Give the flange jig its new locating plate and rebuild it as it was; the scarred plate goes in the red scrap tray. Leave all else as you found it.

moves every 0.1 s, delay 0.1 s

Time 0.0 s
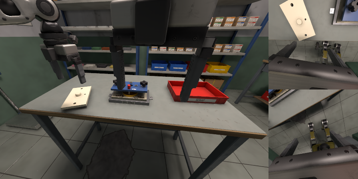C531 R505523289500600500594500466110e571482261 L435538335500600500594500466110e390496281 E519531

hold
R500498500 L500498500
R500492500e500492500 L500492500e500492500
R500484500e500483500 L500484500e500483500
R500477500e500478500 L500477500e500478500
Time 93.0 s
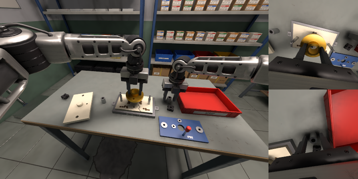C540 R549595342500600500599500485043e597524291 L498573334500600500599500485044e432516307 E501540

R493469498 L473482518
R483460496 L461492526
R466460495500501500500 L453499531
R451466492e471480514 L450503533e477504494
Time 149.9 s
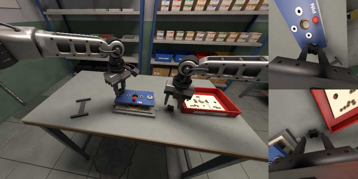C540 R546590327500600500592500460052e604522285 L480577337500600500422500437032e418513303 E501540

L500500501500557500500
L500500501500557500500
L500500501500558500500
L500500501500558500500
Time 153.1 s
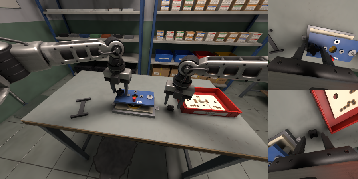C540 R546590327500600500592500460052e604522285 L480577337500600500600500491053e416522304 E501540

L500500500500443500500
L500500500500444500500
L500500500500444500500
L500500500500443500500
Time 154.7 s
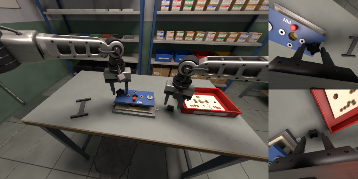C540 R546590327500600500592500460052e604522285 L480578337500600500405500470053e417514303 E501540

L500500500500444500500
L500500500500456500460
L500500500500479500460
L500500500500495500460
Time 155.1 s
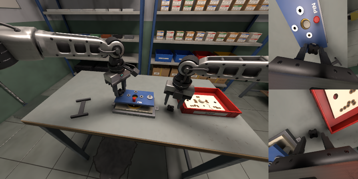C540 R546590327500600500592500460052e604522285 L480578337500600500438500421032e418512303 E501540

hold
L500500500500513500500
L500500500500536500500
L500500500500551500500
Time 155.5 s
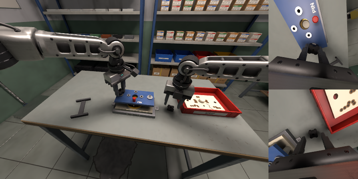C540 R546590327500600500592500460052e604522285 L480578337500600500428500431032e418512303 E501540

L500500500500556500500
L500500500500557500500
L500500500500556500500e500503501
L500500500500556500500
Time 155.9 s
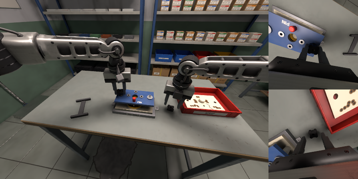C540 R546590327500600500592500460052e604522285 L480578337500600500400500507032e417516303 E501540

L500500500500557500500
L500500500500557500500
L500500500500557500500
L500500500500557500500
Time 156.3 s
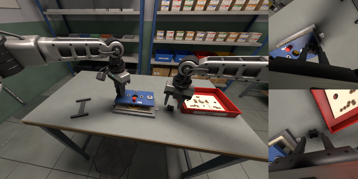C540 R546590327500600500592500460052e604522285 L480578337500600500440500580032e416518304 E501540

L500500500500557500500
L500500500500556500500e500501500
L500500500500556500500
L500500500501557500500
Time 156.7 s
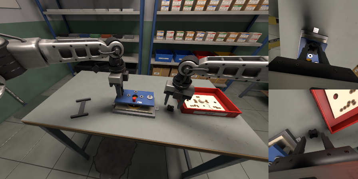C540 R546590327500600500592500460052e604522285 L480578337500600500521500598032e416519304 E501540

L500500500501557500500
L500500500501557500500
L500500501501557500500
L500500501501557500500
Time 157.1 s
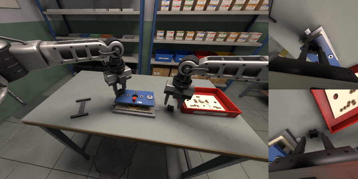C540 R546590327500600500592500460052e604522285 L480578337500600500588500548032e416521304 E501540

L500500501501556500500
L500500501501556500500e500500500
L500500500500557500500
L500500500500544500500
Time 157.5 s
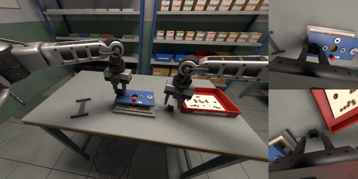C540 R546590327500600500592500460052e604522285 L480578337500600500594500465032e416523305 E501540

L500499500500521500500
hold
L500499501500501500500
hold
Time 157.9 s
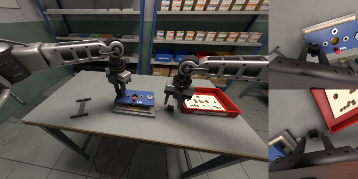C540 R546590327500600500592500460052e604522285 L480578337500600500580500439032e416523304 E501540

hold
L500499500500500500521
hold
hold
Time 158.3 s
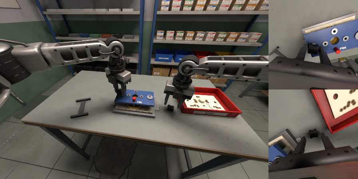C540 R546590327500600500592500460052e604522285 L480577337500600500579500439052e416523304 E501540

hold
L500501500500488500500
L501501500500467500500
L500500500500453500500
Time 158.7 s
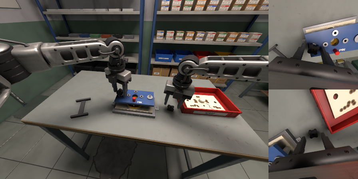C540 R546590327500600500592500460052e604522285 L480578337500600500587500451053e416523304 E501540

L500500500500449500500
L500500500500448500500e500493499
L500500500500448500500
L500500500501448500500
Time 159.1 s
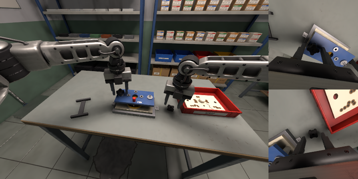C540 R546590327500600500592500460052e604522285 L480578337500600500597500525053e416522304 E501540

L500500500500448500500
L500500500500460500460
L500500500500481500460
L501500500500495499467
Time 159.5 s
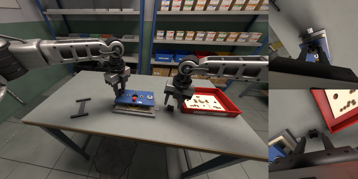C540 R546590327500600500592500460052e604522285 L480578337500600500562500579032e416521304 E501540

hold
L501500500500511500500
L501500500500530500500
L500500500500542500500
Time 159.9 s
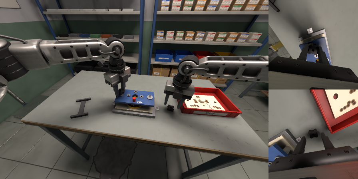C540 R547590327500600500592500460052e604522285 L480578337500600500570500572032e417521304 E501540

L500500500500546500500
L500500500500547500500
L500500500500546500500
L500500500500546500500e500500500
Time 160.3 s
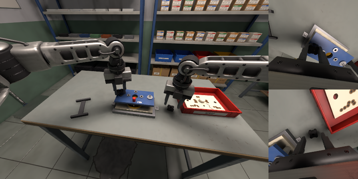C540 R546590327500600500592500460052e604522285 L480578337500600500599500511032e416522304 E501540

L500500500500547500500
L500500500500536500500
L500500500500518500500
hold
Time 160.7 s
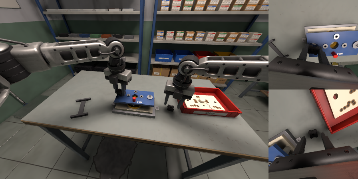C540 R546590327500600500592500460052e604522285 L480578337500600500590500456032e416523304 E501540

hold
R501508500 L500500500500502500521
R501516501
R500519501
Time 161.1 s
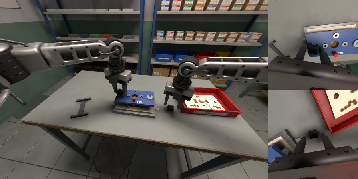C540 R547592327500600500592500460052e604522285 L480578337500600500589500454053e416523304 E501540

R500517500 L500499500
R500511500 L500492500
R500505500500500500460 L499483500
R500501500500500500460 L493473501500499500500
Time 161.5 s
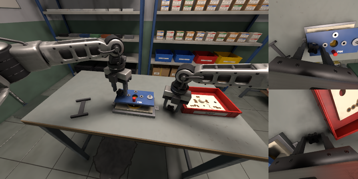C540 R547598327500600500592500460052e603525286 L480575337500600500588500453053e416522304 E501540

R500500500500500500460 L484469502500497500500
R500500500500500500490 L468478504500495500500
R500498500500500500490 L454490507500493500500
R500491500500500500490e500492499 L445497508500492500500
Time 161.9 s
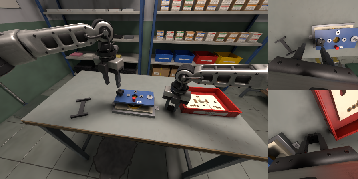C540 R547598327500600500592500460032e603526286 L470565338500600500591500458053e411518302 E501540

R499481500500499500500 L443499508500492500500
R494469501500494500500 L447500507500493500500
R486459502500486500500 L456500506499493501500e479500483
R473455503500472500500 L471500504
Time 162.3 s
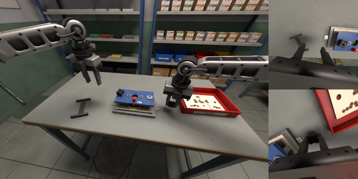C540 R545588327500600500594500466032e603521286 L447564342501600500595499469053e396520293 E501540

R462457505500459500500 L486500502500498500500
R456467506500452499500 L495501501
R454478506500452499500e462490521
R461490504500460500500e469495516
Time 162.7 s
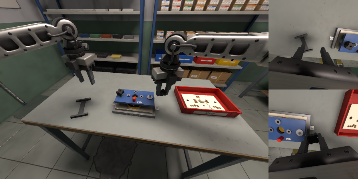C540 R528571330501600500596500528032e593515292 L441564343500600500596500472053e393520290 E501540

R472498503500470501500e478500511
R486505502500483501500
R495509501500493500500
R499507501
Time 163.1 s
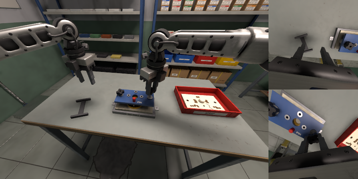C540 R518571331500600500579500561032e582514298 L441565343500600500596500472053e393520290 E501540

R500503500
hold
hold
hold
hold
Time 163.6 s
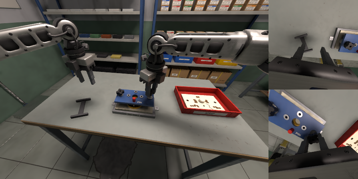C540 R518573331500600500578500562032e582515298 L441565343500600500596500472053e393520290 E501540

hold
R500502501
R500504501
R500506500
R500506499
R500507500
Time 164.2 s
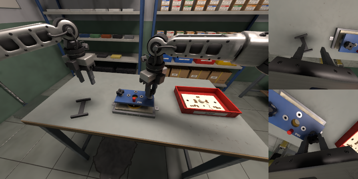C540 R518574331500600500578500562032e582516298 L441565343500600500596500472053e393520290 E501540

R500507500
R500504500
hold
hold
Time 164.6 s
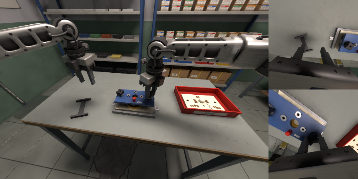C540 R518577331500600500579500562032e582517299 L441565343500600500596500472053e393520290 E501540

R500501500500525500500
R500501500500550500500
R500501500500558500500e498493499
R500501500500558500500
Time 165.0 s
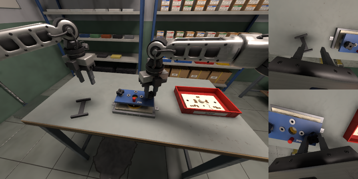C540 R518577331500600500598500519032e582516299 L441565343500600500596500472053e393520290 E501540

R501501500500559500500
R501501500500559500500
R501501500500559500500e498493499
R501501500500559500500
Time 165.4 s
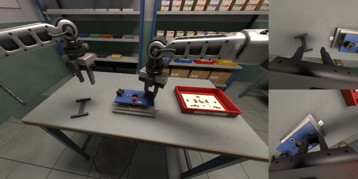C540 R518577331500600500569500428032e581512298 L441564343500600500596500472053e393520290 E501540

R501501500500559500500e498491498
R501501500500559500500
R501501500500559500500
R501501500500559500500e497491498
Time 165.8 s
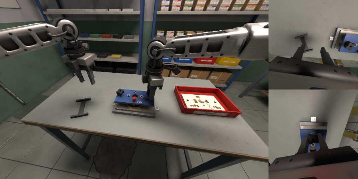C540 R518577331500600500499500400032e580510297 L441564343500600500596500472053e393520290 E501540

R501501499500559500500
R501501499500559500500
R501501499500559500500e496489497
R501501499500559500500
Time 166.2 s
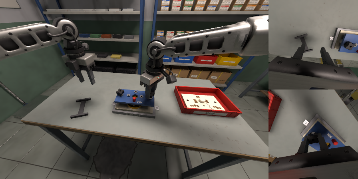C540 R518577331500600500421500438032e579506296 L441564343500600500596500472053e393520290 E501540

R501501499500559500500
R501501499500559500500
R501501499500559500500e494487496
R501501499500559500500
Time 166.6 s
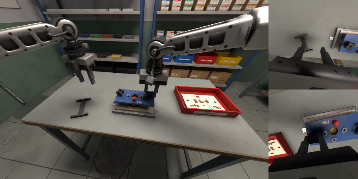C540 R518577331500600500403500522032e577501295 L441564343500600500596500472053e393520290 E501540

R500501499500559500500
R500501499500559500500
R500501499500559500500
R500501499500554500500e490486495
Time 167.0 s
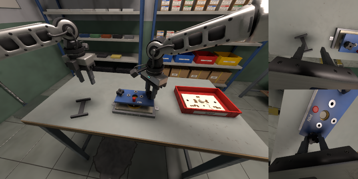C540 R518577331500600500456500590032e574496294 L441564343500600500596500472053e393520290 E501540

R500501499500534500500
R500501499500512500500
hold
hold
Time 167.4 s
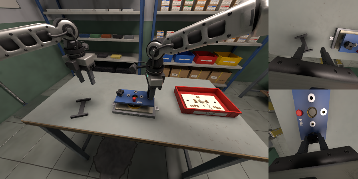C540 R518577331500600500496500600032e571492292 L441565343500600500596500472053e393520290 E501540

R500501500500500500521
hold
R500501500
hold
R500500500500487500500
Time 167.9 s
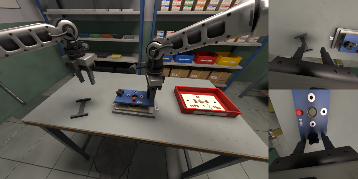C540 R518577331500600500497500600053e571492292 L441565343500600500596500472053e393520290 E501540

R500499500500464500500
R500499500500448500500
R500500500500444500500
R500500500500444500500
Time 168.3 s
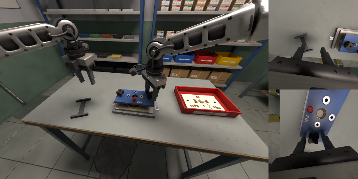C540 R518577331500600500452500588053e573496294 L441565343500600500596500472053e393520290 E501540

R500500500500443500500
R500500500500443500500e505510503
R500500500500444500500
R500500500500444500500
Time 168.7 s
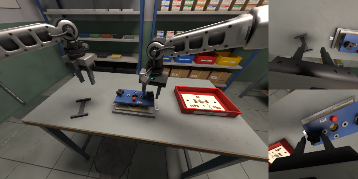C540 R518577331500600500401500511053e577502295 L441565343500600500596500472053e393520290 E501540

R500500500500443500500
R500500500500443500500e504508502
R500500500500444500500
R500500500500444500500
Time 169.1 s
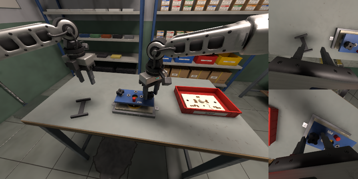C540 R518577331500600500420500440053e579505296 L441564343500600500596500472053e393520290 E501540

R500500500500443500500
R500500500500443500500e501507502
R499500500500444500500
R500500500500444500500
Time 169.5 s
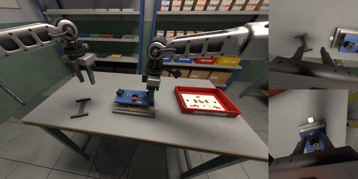C540 R518577331500600500493500400053e580509297 L441565343500600500596500472053e393520290 E501540

R500500500500443500500
R500500500500443500500
R500500500500443500500e501504501
R500500500500444500500
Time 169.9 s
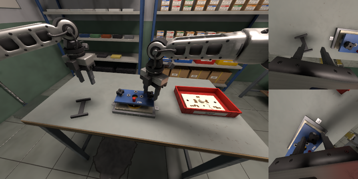C540 R518577331500600500578500437053e582513298 L441564343500600500596500472053e393520290 E501540

R500500500500444500500
R500500500500456499460
R500500500500479500460
R500500500500495500460
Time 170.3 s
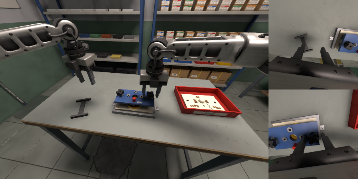C540 R518577331500600500600500499048e582516298 L441565343500600500596500472053e393520290 E501540

R501500500500500500490
R501500500500513500490
R501501500500536500490
R501501500500552500500e497492499
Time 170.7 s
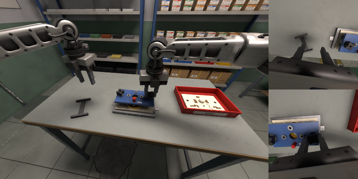C540 R518577331500600500600500497032e582516298 L441565343500600500596500472053e393520290 E501540

R501501500500557500500
R501501500500557500500
R501501500500557500500
R501501500500558500500e498491498
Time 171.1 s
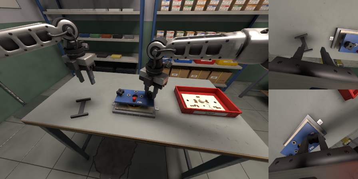C540 R518577331500600500567500426032e581512298 L441564343500600500596500472053e393520290 E501540

R501501500500558500500
R501501500500558500500
R501501500500558500500
R501501499500558500500e498490497
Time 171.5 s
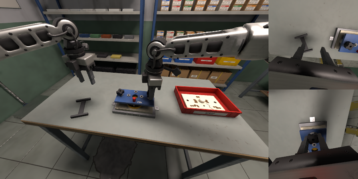C540 R518577331500600500488500401032e580509297 L441564343500600500596500472053e393520290 E501540

R501501499500558500500
R501501499500558500500
R501501499500558500500
R501501499500557500500e496487496
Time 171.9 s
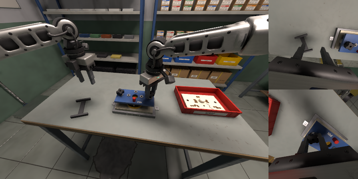C540 R518577331500600500411500453032e578505296 L441564343500600500596500472053e393520290 E501540

R501501499500557500500
R501501499500558500500
R501501499500558500500
R501501499500558500500
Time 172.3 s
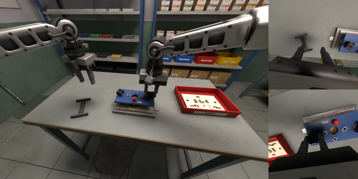C540 R518577331500600500403500526032e576501295 L441564343500600500596500472053e393520290 E501540

R500501499500558500500
R500501499500557500500e490485495
R500501499500557500500
R500500499500544500500
